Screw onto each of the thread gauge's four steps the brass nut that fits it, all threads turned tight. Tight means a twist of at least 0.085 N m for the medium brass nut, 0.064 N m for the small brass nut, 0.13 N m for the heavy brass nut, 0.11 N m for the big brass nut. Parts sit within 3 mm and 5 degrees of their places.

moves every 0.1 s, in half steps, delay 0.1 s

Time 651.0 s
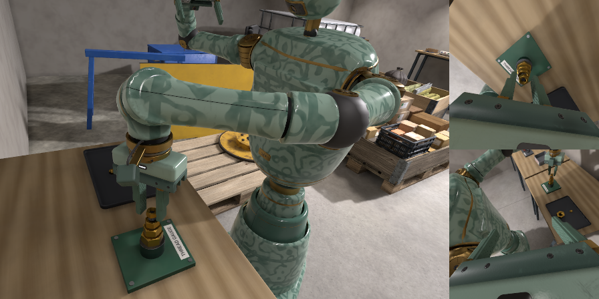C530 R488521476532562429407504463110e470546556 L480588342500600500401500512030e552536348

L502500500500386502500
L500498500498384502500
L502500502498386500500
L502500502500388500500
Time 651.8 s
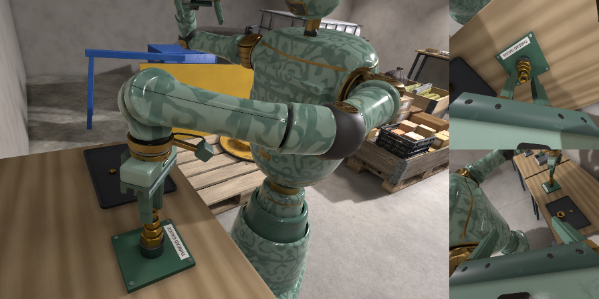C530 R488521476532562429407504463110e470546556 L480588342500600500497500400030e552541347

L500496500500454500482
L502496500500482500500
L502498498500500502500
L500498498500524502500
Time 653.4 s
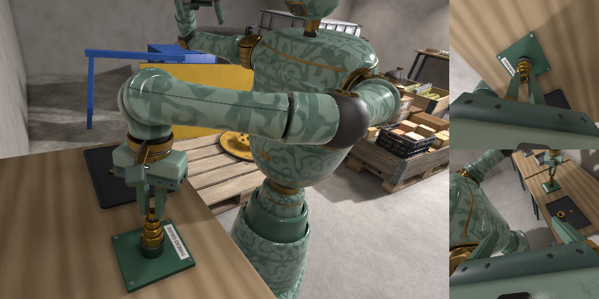C530 R488521476532562428407504462110e470546556 L480588343501600501410500543019e552535348

L499496496500616500500
L499496496500618500500
L499496496500616500500
L499496496500618500500
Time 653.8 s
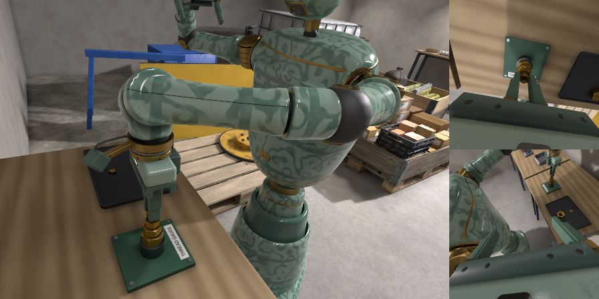C530 R488521476532562428407504463110e470546556 L480589343501600501471500596018e552533348

L499494496500616500500
L497494495500616500500
L497494495500616500500
L497494495500618500500
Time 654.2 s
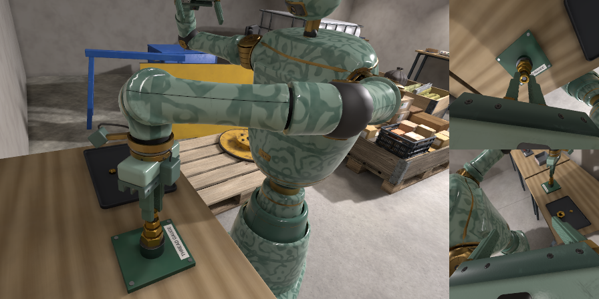C530 R488521476532562429407504463110e470546556 L480589343501600500552499586018e552531348

L499494496500618500500
L499494496500616500500
L499494496500616500500
L499494496500616500500
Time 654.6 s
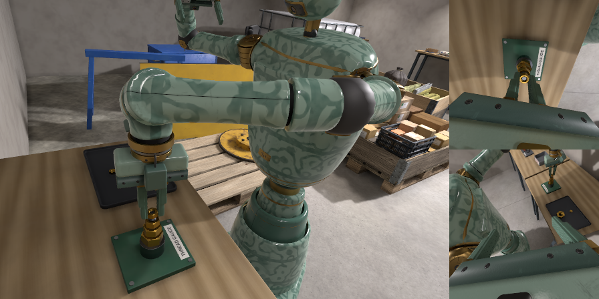C530 R488521476532562428407504463110e470546556 L480589343500600500598500519018e552529348

L499494496500610500500
L499494496500572500500
hold
hold
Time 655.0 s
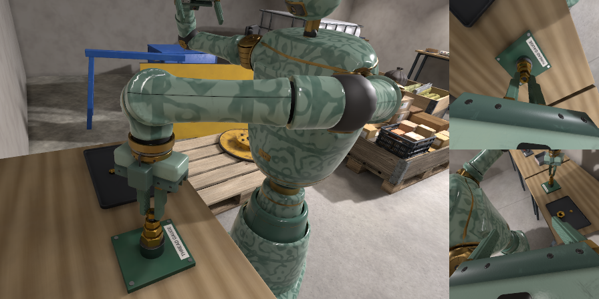C530 R488521476532562429407504463110e470546556 L480589343500600500595500468018e552529349

hold
L500500500500500500500
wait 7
L498496498500490500512
L499494496500472502500
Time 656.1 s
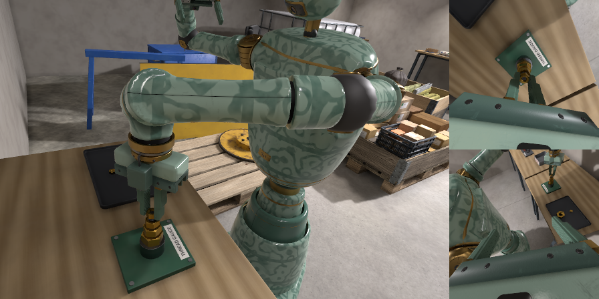C530 R488521476532562429407504463110e470546556 L480589343500600500595500470031e552529349

L498496498498438502500
L502498500498406502500
L502498500500390502500
L502498500502384502500
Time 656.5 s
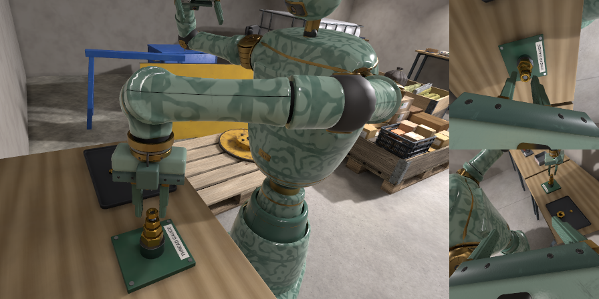C530 R488521476532562429407504463110e470546556 L480588342500600499596501529030e552529348

L500500500500384500500
L500500500500386500500
L500498502500386502500
L502498500500386502500
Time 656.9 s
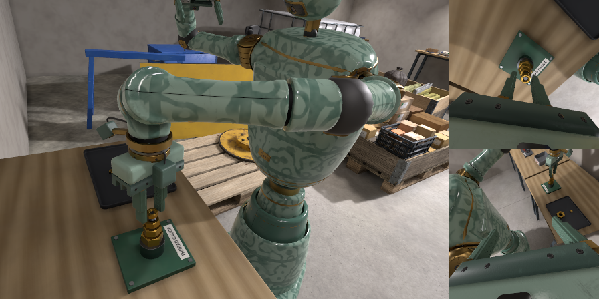C530 R488521476532562429407504463110e470546556 L480588342500600500542500591030e552530349

L502500500500384502500
L502500500500386502500
L502500500498386502500
L502498500498384500500
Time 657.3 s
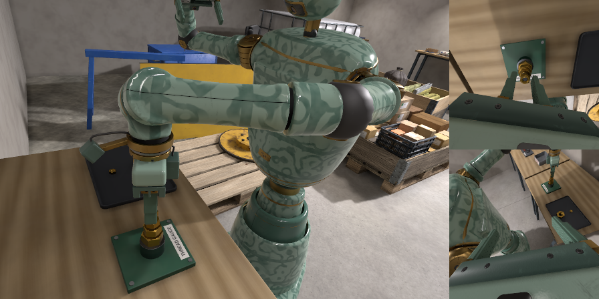C530 R488521476532562429407504463110e470546556 L480588342500600500470500596030e552532348

L502498502500386500500
L500500502500386502500
L500500500500386502500
L502500500500384502500
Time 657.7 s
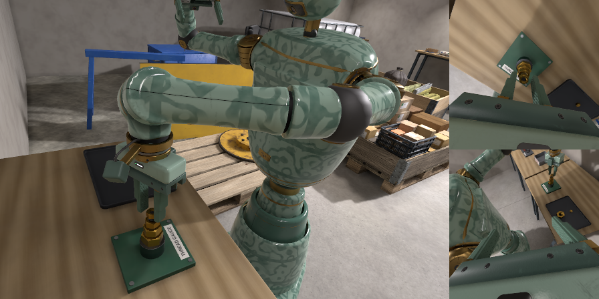C530 R488521476532562429407504463110e470546556 L480588342500600500405500532030e552534348

L502498500500386502500
L502500502500386500500
L500500500500386500500e498518500
L500500500500384500500
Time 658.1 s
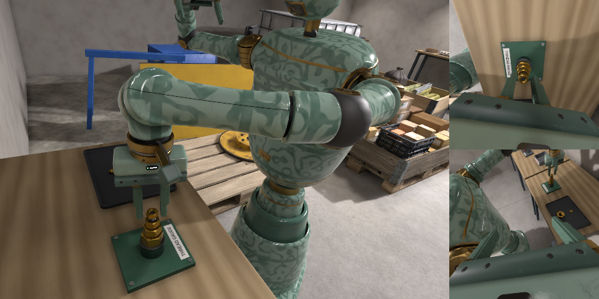C530 R488521476532562429407504463110e470546556 L480588342500600501413500451030e552536347

L502500500498386500500
L502498500498386502500
L502498502500386502500
L502500500500390502500
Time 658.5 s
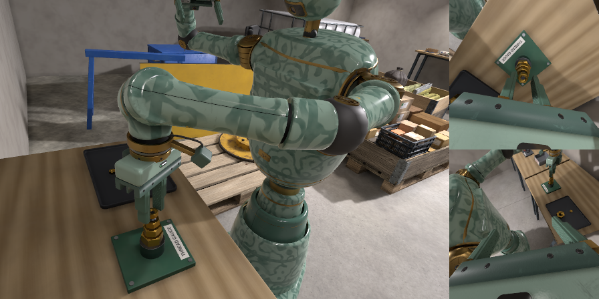C530 R488521476532562429407504463110e469546556 L480588342500600500477500403030e552539347

L500500500500418500500
L500498500500454500482
L502498502500482500500
L502498498498500500500
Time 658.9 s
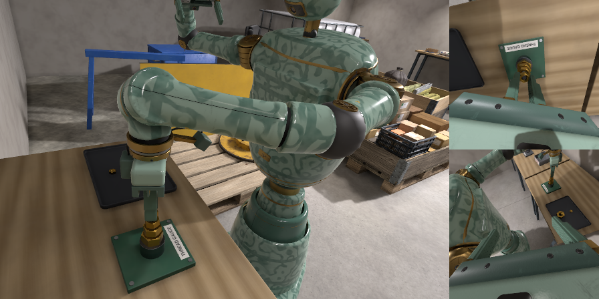C530 R488521476532562429407504463110e470546556 L480588343500600501517501402019e552540347

L500498498500524500500
L500498498500548500492
L500498498500578500500
L501498496500602500500
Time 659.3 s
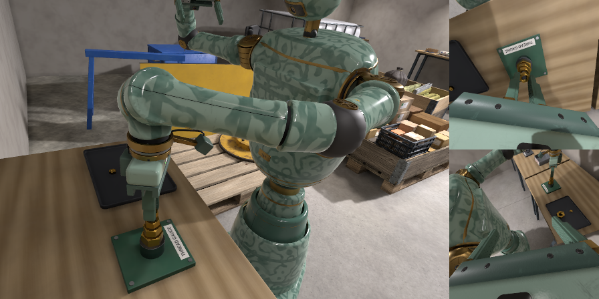C530 R488521476532562428407504463110e470546556 L480588343500600501486501401019e552539347

L501498496500614500500
L501498496500616500500
L501498496500616500500
L501498494498616498500
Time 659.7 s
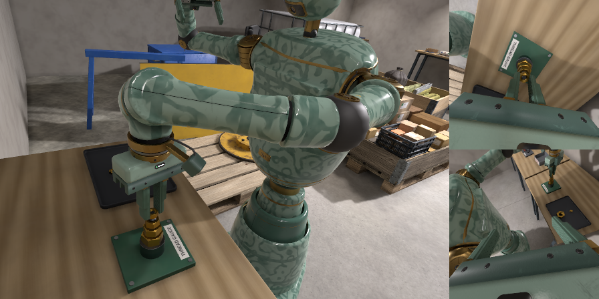C530 R488521476532562428407504463110e470546556 L480588343500600501418501443018e552536347

L501498494498616500500
L499498494498616500500
L499498494498616500500
L499498494500618500500
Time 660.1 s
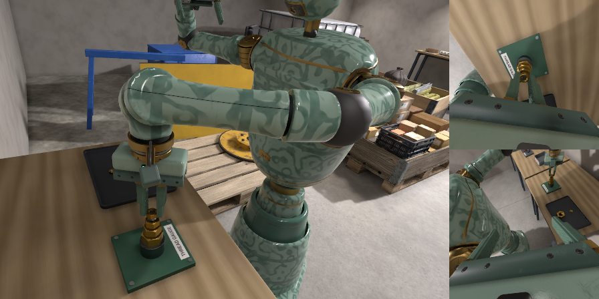C530 R488521476532562428407504462110e470546556 L480589343500600501403500524018e552534348

L499496494500616500500
L497496493498616500500
L497496493498616500500
L497496493498616500500
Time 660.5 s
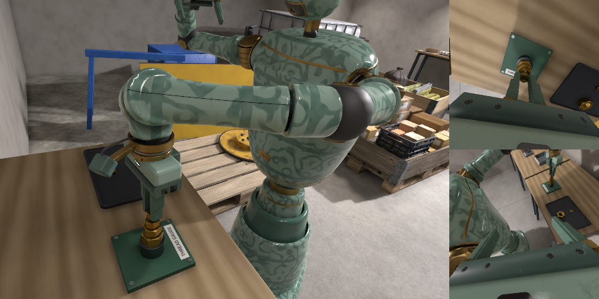C530 R488521476532562428407504462110e469546556 L480589343501600501452500588018e552532348

L497496493500616502500
L497496495500618500500
L497496495500616500500
L497496495500616500500
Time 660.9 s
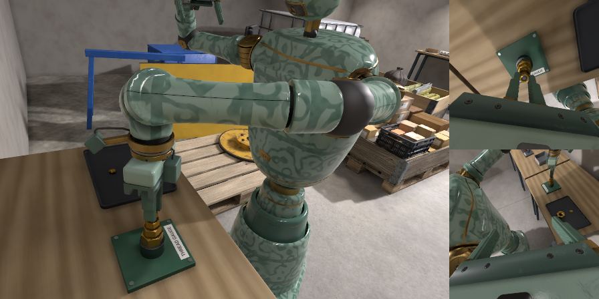C530 R488521476532562429407504462110e469546556 L481589343501600500533499594018e552530348

L497496495500616502500
L497496497500618500500
L497496497500616500500
L497496497500616500500
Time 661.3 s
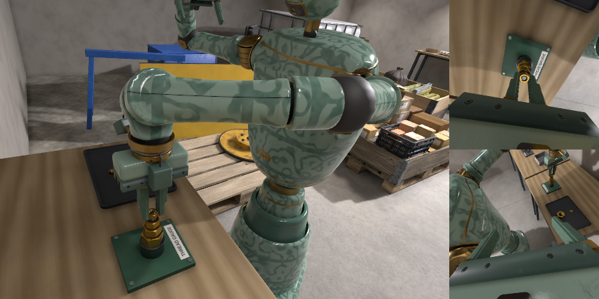C530 R488521476532562429407504462110e469546556 L480589343501600500588500548018e552529349

L497496497500618500500
L498496498500610500500
L498496498500570500500
hold
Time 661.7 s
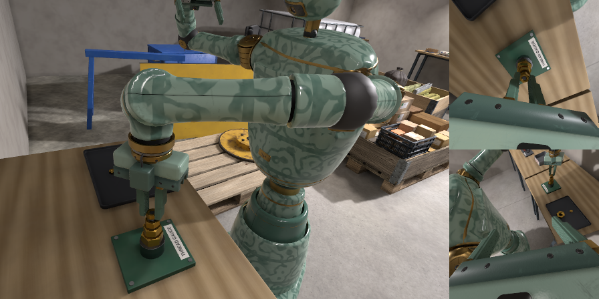C530 R488521476532562429407504463110e470546556 L480589343500600500596500472018e552528349

hold
hold
L500500500500500500500
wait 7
L500498498500490500512
L498496498500472500500
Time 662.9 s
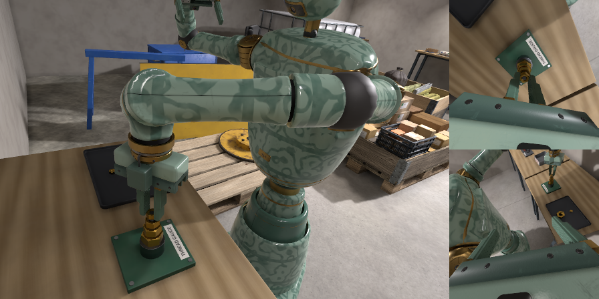C530 R488521476532562429407504463110e470546556 L480589343500600500595500469018e552528349

L498496498500438502500
L500498500498406502500
L502498500500388502500
L502498500500384502500
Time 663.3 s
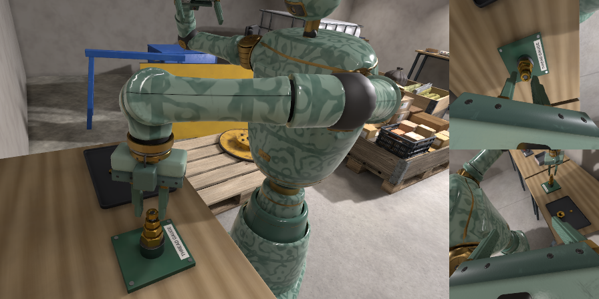C530 R488521476532562429407504463110e470546556 L480589342500600499598500519030e552528349

L502500500500386500500
L502500500500384500500
L502500502500386502500
L502498502500384502500
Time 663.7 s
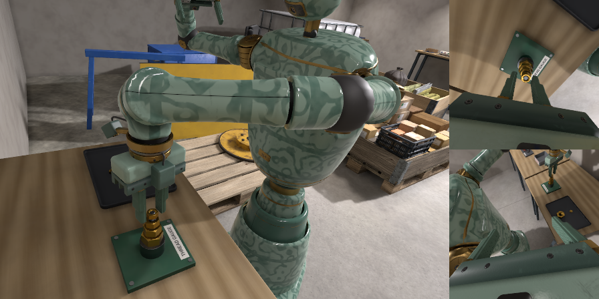C530 R488521476532562429407504463110e469546556 L480588342501600500550500586030e552530349

L502498500500386502500
L500498500500386502500
L500500500500388502500
L502500500498386500500
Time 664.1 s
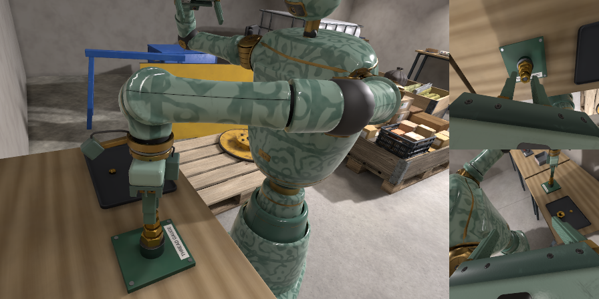C530 R488521476532562429407504463110e470546556 L480588342500600500470500595030e552531348

L502500500500386500500
L500500502500386502500
L500500500500384502500
L502498500500388502500
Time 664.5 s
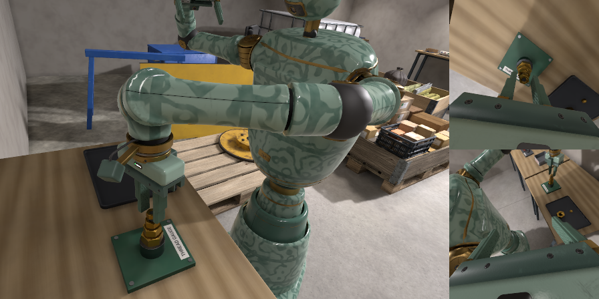C530 R488521476532562429407504463110e470546556 L480588342500600500409500542030e552532348

L502498500500386500500
L502500502500386500500
L500500502498386500500
L500500500498388502500
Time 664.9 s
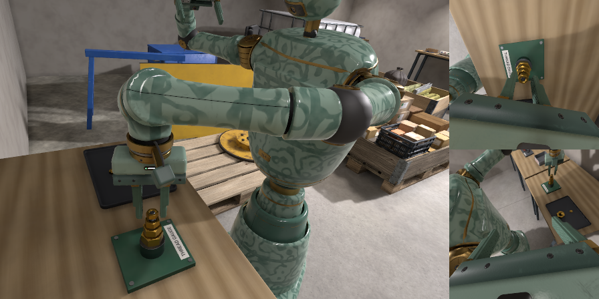C530 R488521476532562429407504463110e470546556 L480589342500600501408501460030e552534348

L502500500500386502500
L502500500500384502500
L502498500500384502500
L500498500500392500500
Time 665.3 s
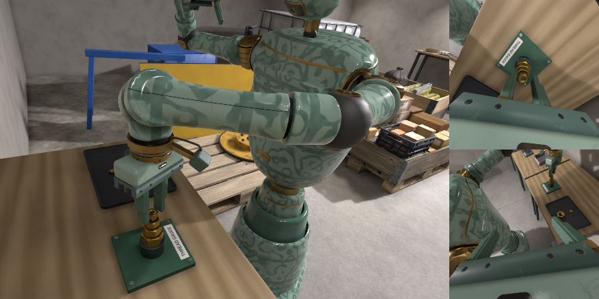C530 R488521475532562429407504463110e470546556 L480589342500600500468500405030e553536347

L502500500500422500500e498516500
L502500502500454500482
L502500500
L501500496500500502500
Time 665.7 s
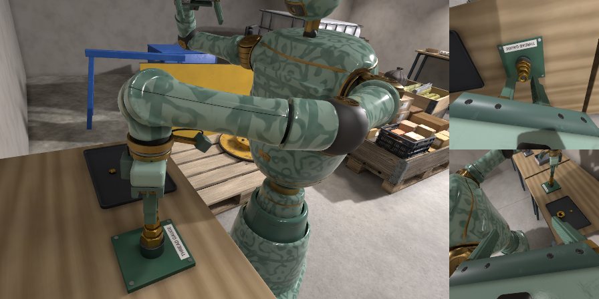C530 R488521476532562429407504463110e470546556 L480589343500600501518501402019e552538347

L500500498500524500500
L500500498498548500492
L501500496498578500500
L501500496500602500500
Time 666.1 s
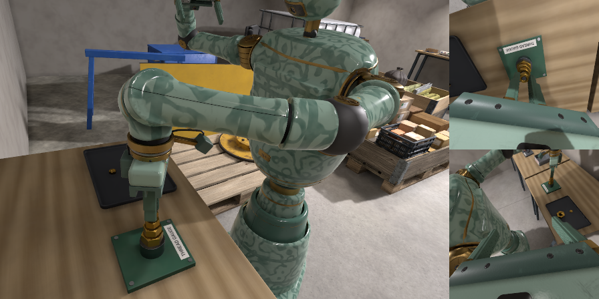C530 R488521476532562429407504463110e470546556 L480589343500600500495500400019e552537347

L501498496500614500500
L501498496500616500500
L501498496498616498500
L499498496498616498500
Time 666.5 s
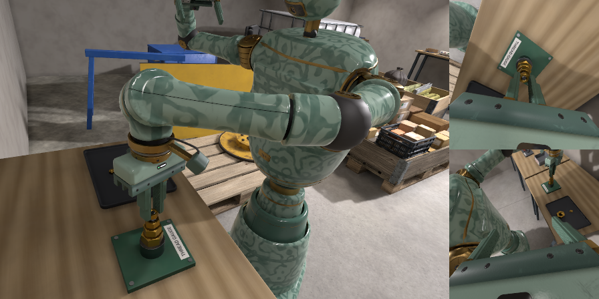C530 R488521476532562428407504463110e470546556 L480589343500600501431501427019e553536347

L499498496500618500500
L499498494500618500500
L499498494498616500500
L499498494498616500500
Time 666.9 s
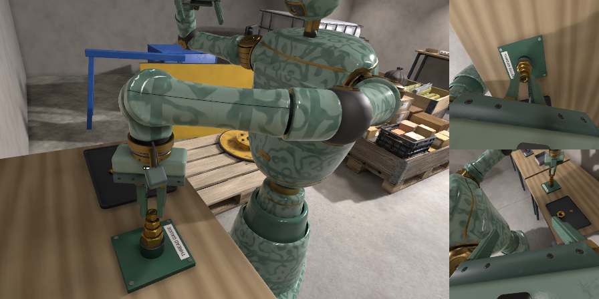C530 R488521476532562428407504463110e469546556 L480589343501600501400501503018e552534348

L499498494498616500500
L499498494498616500500
L499498494498616500500
L497498493498616500500
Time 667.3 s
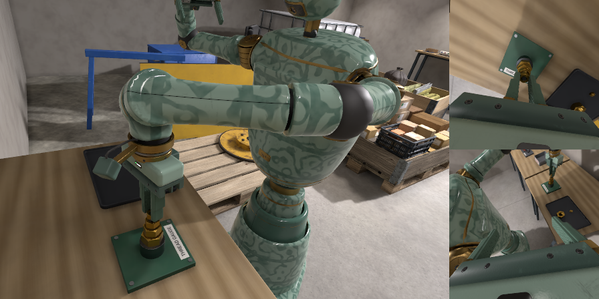C530 R488521476532562428407504463110e469546556 L480589343501600501443500582018e552531348

L497498495500618500500
L497498495500616500500
L497498495500616500500
L497496495498616500500
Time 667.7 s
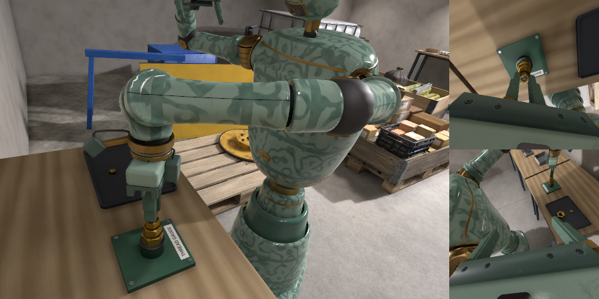C530 R488521476532562428407504462110e469546556 L480589343501600500524499597018e552530349

L497496495500616500500
L497496495500614500500
L497496495500616500500
L497496495500616500500
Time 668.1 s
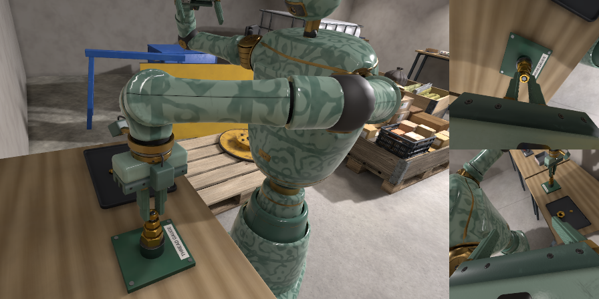C530 R488521476532562429407504462110e469546556 L480589343501600500588499548018e552529349

L497496495500616500500
L499496496500608500500
L499496496498570500500
L499496496498528502500
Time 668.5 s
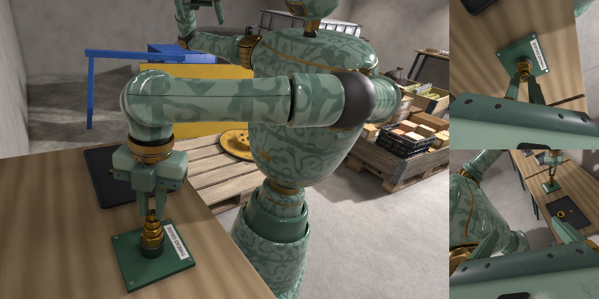C530 R488521476532562428407504463110e470546556 L480589343500600501596500472018e552528349

hold
hold
L500500500500500500500
hold
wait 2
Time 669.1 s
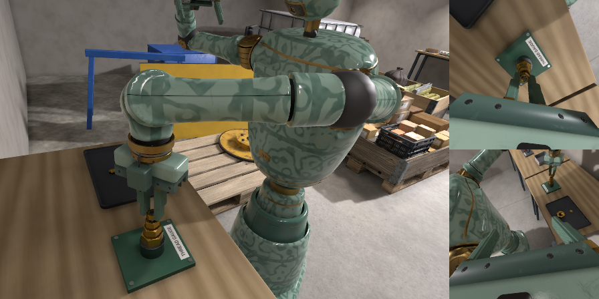C530 R488521476532562429407504462110e469546556 L480589343500600500595500467018e552528349

L500498498498488502512
L499496496498472502500
L499496496500438502500
L500498500500406500500
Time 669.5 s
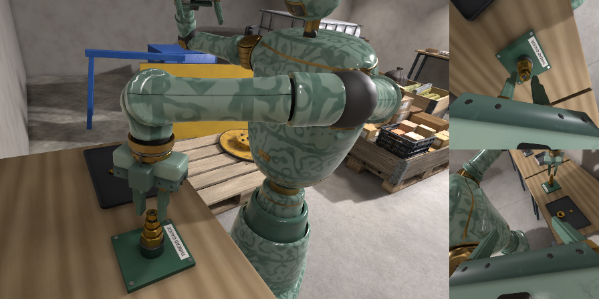C530 R488521475532562429407504463110e469546556 L480589342500600500599500489030e552528349

L502500500500388500500
L502500500500386502500
L502498500500384502500
L502498500500384502500
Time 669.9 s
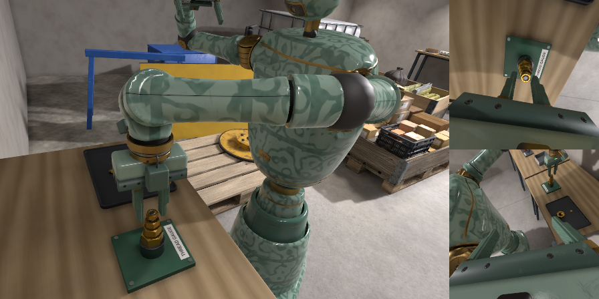C530 R488521475532562429407504463110e469546556 L480589342500600500575500566030e552529349

L500500502500386502500
L500500502500386502500
L500500500500384502500
L502498500500386502500
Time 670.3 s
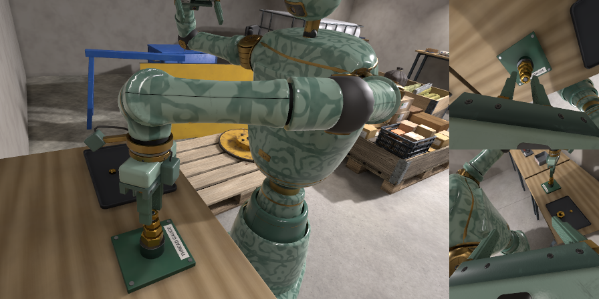C530 R488521476532562429407504463110e469546556 L480589342500600500501500600030e552530349

L502498500500386502500
L502498500500384502500
L502500500500386500500
L502500500500386500500
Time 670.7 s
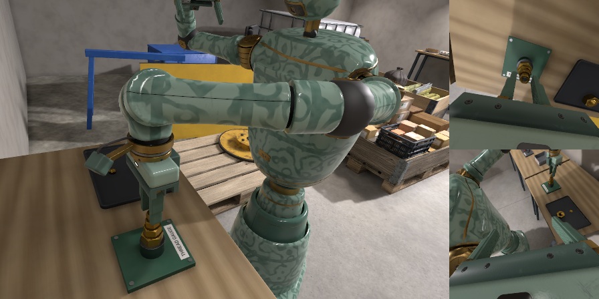C530 R488521476532562429407504463110e469546556 L480589342500600500434500575030e552531348

L500500502500386500500
L500500500498386502500
L500498500498386502500
L502498500500384502500
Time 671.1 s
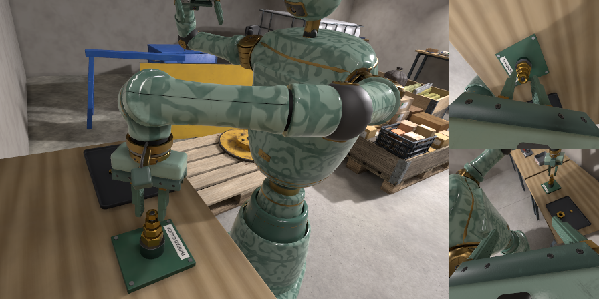C530 R488521476532562429407504463110e469546556 L480589342500600500400500491030e552532348

L502500502500384500500
L502500502500386500500
L500500502500386502500
L502500500500386502500
